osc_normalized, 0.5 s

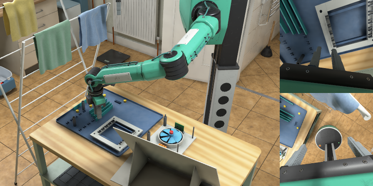R 500 -39 1297, 0 0 -100, 0 -100 0, 110. L 615 466 973, -1 0 -100, -39 92 0, 28. Base. Camera 503 1781 2018, -5 -82 -58, -100 6 1

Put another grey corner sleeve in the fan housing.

[0.000, 0.000, 0.000, 0.000, 0.000, 0.000, -1.00, 0.627, -0.241, -0.052, 0.005, 0.000, 0.081, 0.50, 0.000, 0.000, 0.000]
